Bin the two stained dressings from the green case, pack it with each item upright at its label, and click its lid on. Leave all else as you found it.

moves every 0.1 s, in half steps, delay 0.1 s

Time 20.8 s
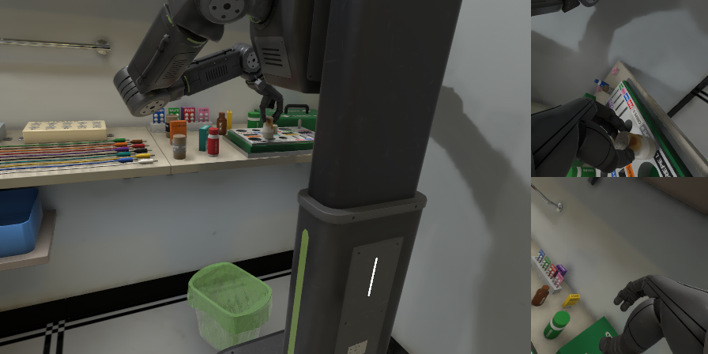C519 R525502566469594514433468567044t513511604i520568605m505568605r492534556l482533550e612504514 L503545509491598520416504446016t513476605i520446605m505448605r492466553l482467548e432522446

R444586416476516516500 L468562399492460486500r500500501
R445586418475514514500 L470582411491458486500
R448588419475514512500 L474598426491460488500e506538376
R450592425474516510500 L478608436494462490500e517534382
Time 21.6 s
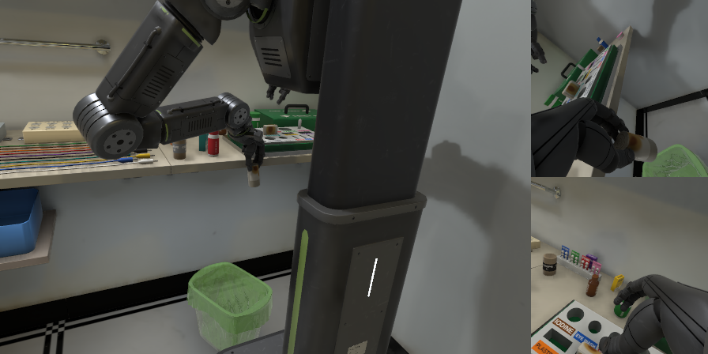C519 R508536540459591490452487587044t513511604i520568605m505568605r492534556l482533550e605526502 L494577482499600510452508413016t513476605i520447605m505448605r492466554l482467549e431533405

R495560491480508488500 L492620458498462494500
L496618456498460494500
L499608458500462496500
L502592461501466497500
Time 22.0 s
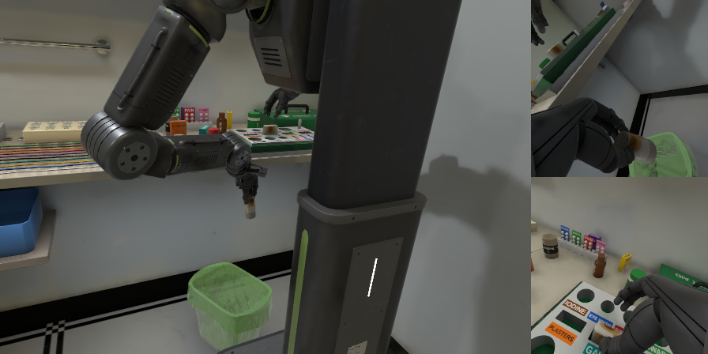C519 R506546538464591482455500589044t513511604i520568605m505568605r492534556l482533550e601530500 L493598475501600508475508404016t513476605i520447605m505448605r492466554l483467549e441538392

R499498498 L503558473500476500500
L501528487500488500500
hold
hold
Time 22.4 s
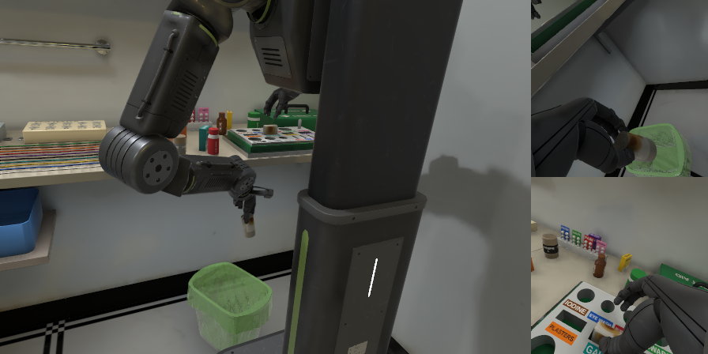C519 R506546538464591482455500589044t513511604i520568605m505568605r492534556l482533550e600530500 L493608470501600508487508401016t513476605i520447605m505448605r492466554l483467549e452541384

hold
hold
hold
R502498499 L502498499
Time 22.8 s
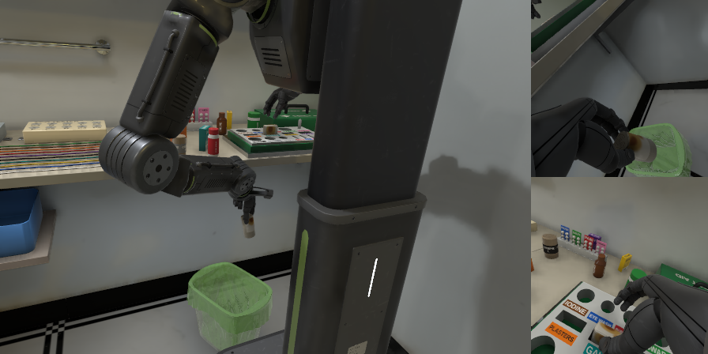C519 R506546538464591482455500589044t513511604i520568605m505568605r492534556l482533550e600530500 L493608470501600508488509401016t513476605i520447605m505448605r492466554l483467549e452541384

hold
hold
hold
R502522499t500503500i500497500m500497500
R502546499t500509500i500491500m500491500
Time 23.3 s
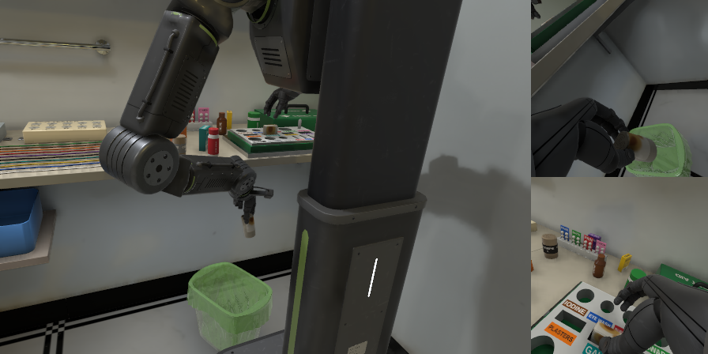C519 R506546539464591482455500589044t513511604i520568605m505568605r492534556l482533550e600530500 L494608471501600508487509401016t513476605i520447605m505448605r492466554l483467549e452541384

R502564499t500512500i500488500m500488500
R502562499t500511500i500488500m500488500
R502544499t500510500i500489500m500489500
Rt500508500i500495500m500494500
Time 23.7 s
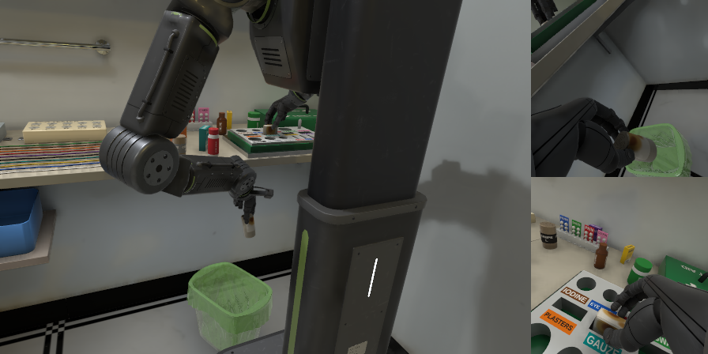C519 R507556539464591482455500589020t513523604i520555605m505555606r492534556l482533550e601532496 L494608471501600508487509401016t513476605i520447605m505448605r492466554l483467549e452541384

R501506497t500503500i500496500m500496500
Rt500502500i499499500m500499500
Rt500504498i499496499m500496498r500500499l501500499
Rt500509497i499494498m500494497r500500498l501500498
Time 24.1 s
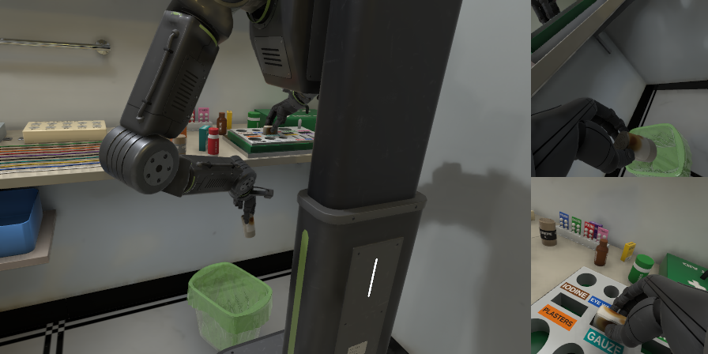C519 R507558539464591482455500589012t513526605i520551606m505550606r492534556l482533550e601532495 L494608471501600508487509401016t513476605i520447605m505448605r492466554l483467549e452541384

Rt501512496i499493498m500493497r500500497
Rl501500498
Rr500500498l501500498
Rr500500498
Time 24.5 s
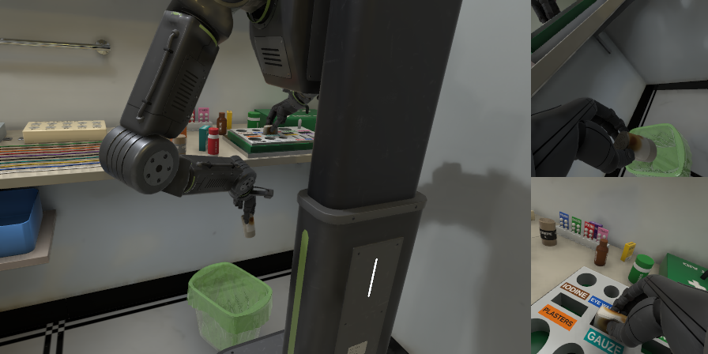C519 R507558539464591482455500589004t513531603i520547605m506547604r492533553l483533548e601532495 L494608471501600508487509401016t513476605i520447605m505448605r492466554l483467549e452541384

Rr500500498l500500498
R499494498r500500498l500500498
R500472500r500500498l500500498
R500450496499500503500r500500498l500500498
R498438479499496503500r500501498
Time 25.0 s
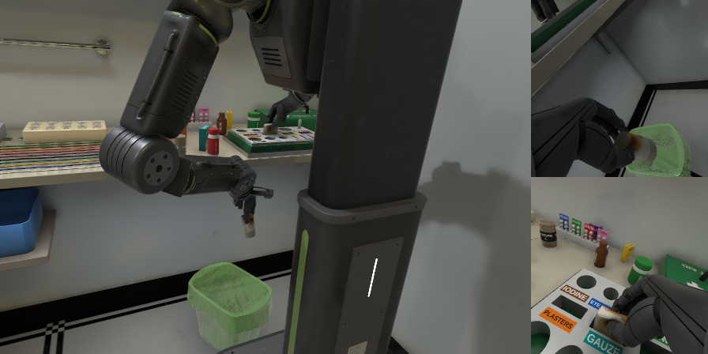C519 R507556539464591482455500589004t513531603i520547605m506547604r492533550l482533545e601532496 L494608471501600508487509401016t513476605i520447605m505448605r492466554l483467549e452541384

R494438455497488503500l500501499
R486444424495478504500l500501499e508486514
R480456398493470505500r500501499e516476520
R479472379494464502500l500501499e516482513
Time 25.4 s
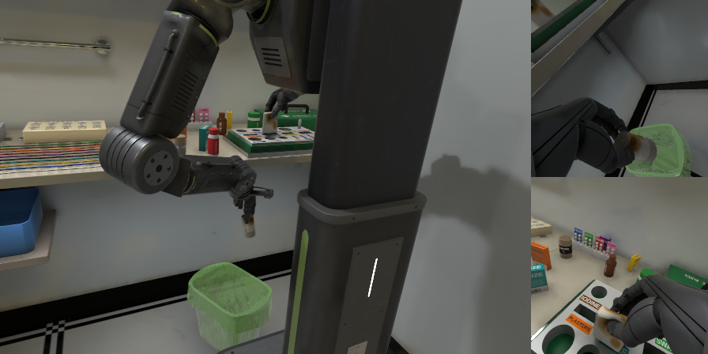C519 R505545530463590477448501585004t513531603i520547605m506547604r492534548l482534544e602530498 L494608471501600508487509401016t513476605i520447605m505448605r492466554l483467549e452541384

R481486372496460501500
R485508371498460501500r499501499
R488530374502460499500
R494556384506464498500r500501499
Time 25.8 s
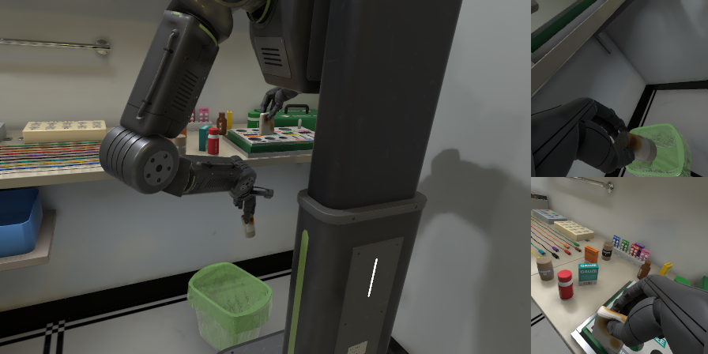C519 R502544508469590468430501571004t513531603i520547605m506547604r491535547l482535543e604529499 L494608471501600508487509401016t513476605i520447605m505448605r492466554l483467549e452541384

R501578397511468496500
R508598414515474494500r500501500
R511610427519480493500e517526438
R516616442521484492500e518524435
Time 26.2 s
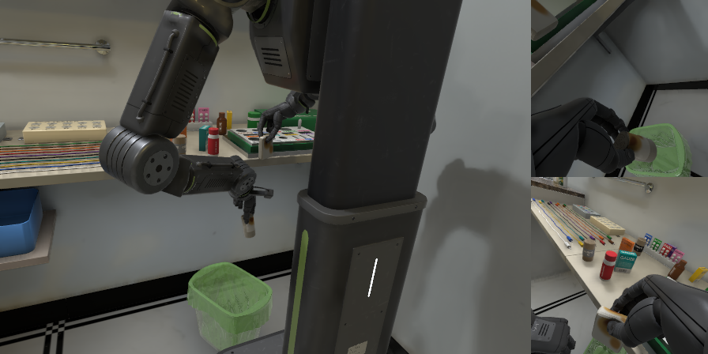C519 R503558490478593470418499557004t513531603i520547605m506547604r492536547l482535543e605533491 L493608471501600508487509401016t513476605i520447605m505448605r492466554l483467549e452541384

R521620455522488490500
R526624467524492489500
R528626472526496490500
R533624479526498490500
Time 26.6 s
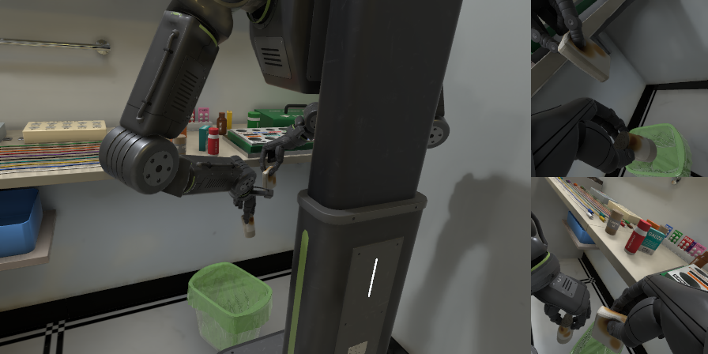C519 R507580483485597482414497551004t513531603i520547605m506547604r491536547l482535543e608537480 L493608471501600508487509401016t513476605i520447605m505448605r492466554l483467549e452541384

R535622485529502491500
R536614488529504491500
R534600489527506492500
R525564493
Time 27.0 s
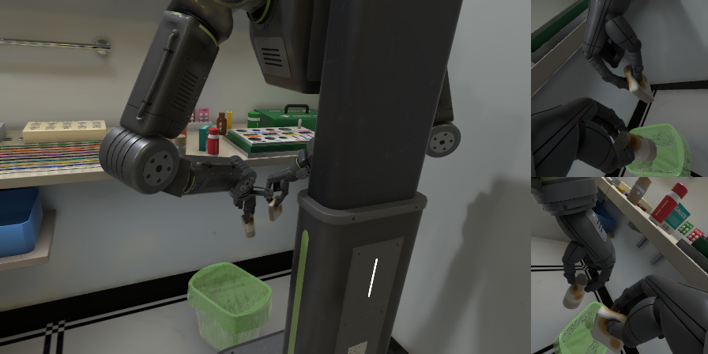C519 R513602481490600498414492551004t513531603i520547605m506547604r491536547l482535543e609539468 L494608470501600508487509401016t513476605i520447605m505448605r492466554l483467549e452541384

R513530495
hold
R501500502502500499500
hold
hold
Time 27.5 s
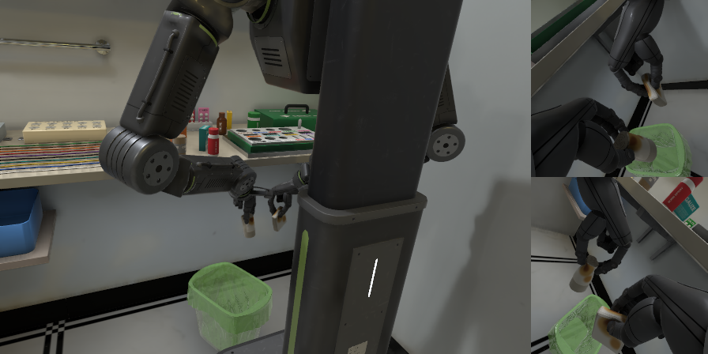C519 R515608481492600504415491552004t513531603i520547605m506547604r491536547l482535543e609541462 L494608470501600509487509401016t513476605i520447605m505448605r492466554l483467549e452541384

hold
hold
R500500500
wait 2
R500502500 L500502500
R500508500e500506506 L500506500e497506503
R500516500e500516506 L500514500e497516503
R501524502e500526506 L500524500e496526501
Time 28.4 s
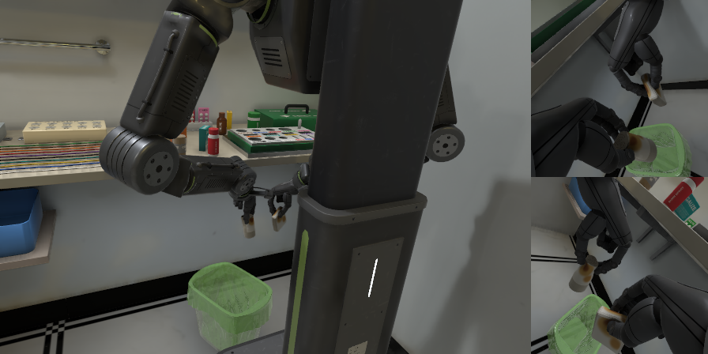C519 R515609481492600504415491551004t513531603i520547605m506547604r491536547l482535543e609541462 L494608471501600509487509401016t513476605i520447605m505448605r492466554l483467549e452541384

R500534500e501536502 L500534500e498536501
R500542500e500544500 L502544499e498544501
R499552498e499550498 L502552499e500550500
R500558500e497552497 L500560500e503552501
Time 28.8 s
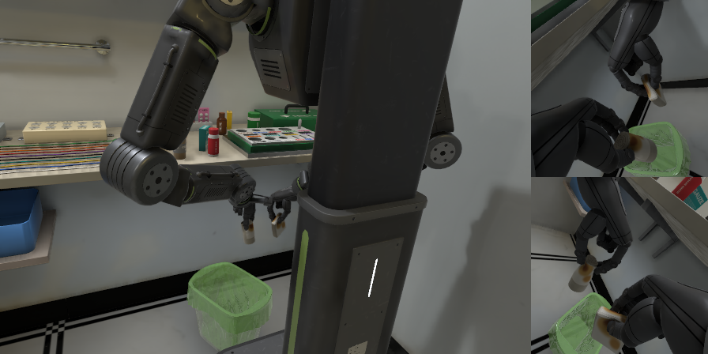C519 R515614481492600504415491551004t513531603i520547605m506547604r491536547l482535543e609547463 L494614471501600509487509401016t513476605i520447605m505448605r492466554l483467549e451547385

R500560500e497552497 L500560500e504552500
R500556500e499550498 L500554500e503550501
R500550500e500550500 L502550499e502550499
R502548499e501550502 L500548500e500550500
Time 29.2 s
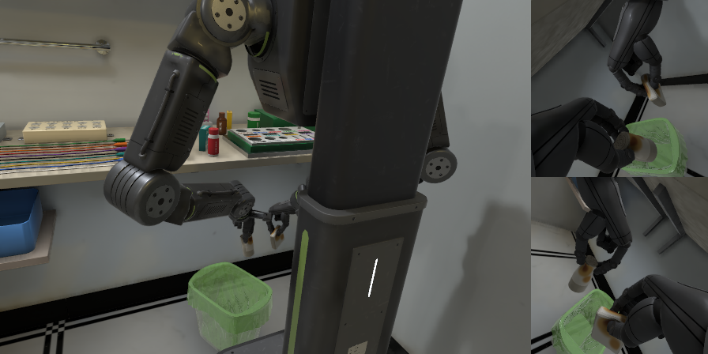C519 R515625481492600504415491552004t513531603i520547605m506547604r491536547l482535543e608556462 L494625471501600509487509401016t513476605i520447605m505448605r492466554l483467549e452556385

R502548499e500550500 L500550500e500550500
R499548498e500550500 L500548500e500550500
R499550498e500550500 L499548498e500550500
R500552500e500550500 L501550497e500550500
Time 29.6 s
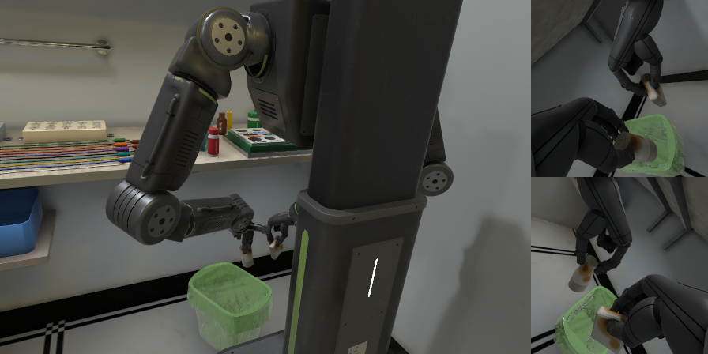C519 R515634481492600504415491552004t513531603i520547605m506547604r491536547l482535543e608565462 L494634471501600509487509401016t513476605i520447605m505448605r492466554l483467549e452565385

R500550500e500550500 L501550497e500550500
R500548500e500550500 L502548499e500550500
R500546500e503550501 L500546500e500550500
R502550499e500550500 L500550500e500550500
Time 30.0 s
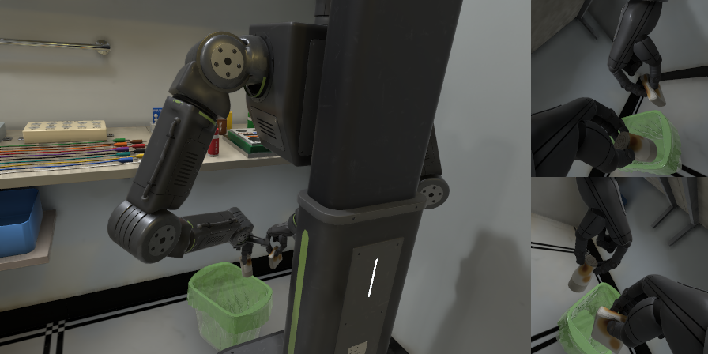C519 R515643481492600504415491551004t513531603i520547605m506547604r491536547l482535543e608574462 L494643470501600509487509401016t513476605i520447605m505448605r492466554l483467549e452574385

R502548499e500550500 L500550500e500550500
R500548500e500550500 L500548500e500550500
R500550500e500550500 L500550500e500550500
R500548500e500550500 L500548500e500550500
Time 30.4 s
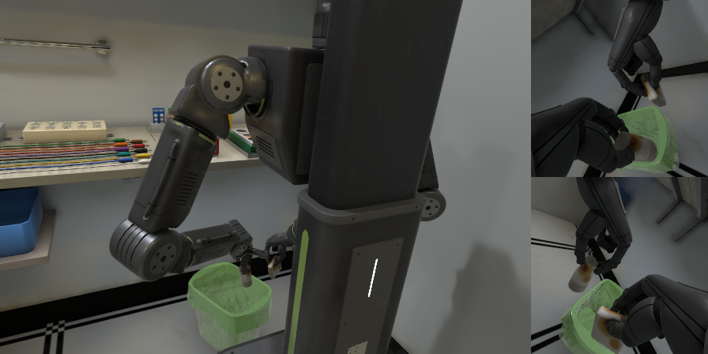C519 R515652481492600504415491551004t513531603i520547605m506547604r491536547l482535543e608583462 L494652471501600509487509401016t513476605i520447605m505448605r492466554l483467549e452583385

R499550498e500550500 L500550500e500550500
R500548500e500550500 L500548500e500550500
R500548500e500550500 L500550500e500550500
R500548500e500550500 L500548500e500550500
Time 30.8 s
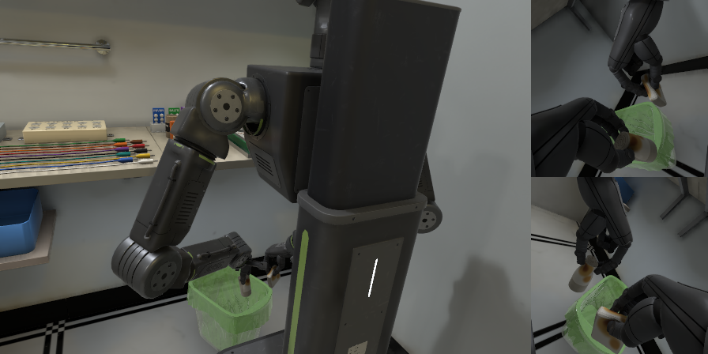C519 R515661481492600504415491551004t513531603i520547605m506547604r491536547l482535543e608592462 L494661471501600509487509401016t513476605i520447605m505448605r492466554l483467549e452592385

R502548499e500550500 L502548499e500550500
R500550500e500550500 L502550499e500550500
R500550500e500550500 L499550498e500550500
R500550500e500550500 L500550500e500550500
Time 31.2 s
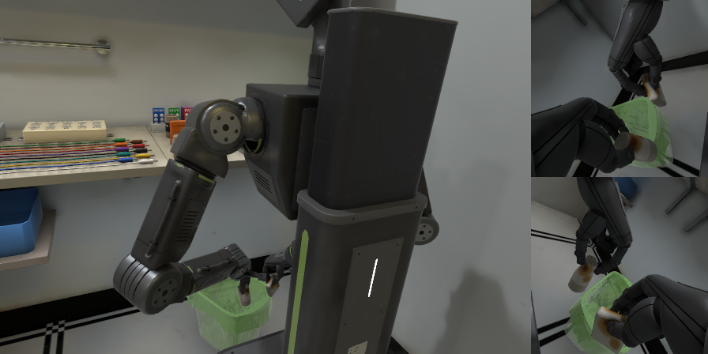C519 R515669481492600504415491551004t513531603i520547605m506547604r491536547l482535543e608601462 L494669471501600509487509401016t513476605i520447605m505448605r492466554l483467549e452601385

R500550500e500550500 L500548500e500550500
R500550500e500550500 L500548500e500550500
R499548498e500550500 L500548500e498550501
R499544498e503548501 L499544498e497548499
